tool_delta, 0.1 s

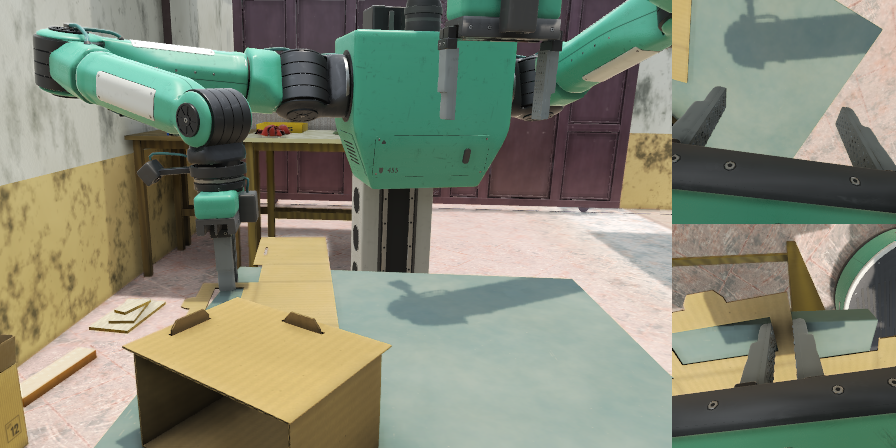R -141 242 666, 5 100 0, -5 1 100, 17. L 178 17 608, 0 100 0, 98 0 19, 101. Camera 254, 0 24 97, 100 -1 0

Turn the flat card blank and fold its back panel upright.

R499502500500506500498 L499502505502501495460
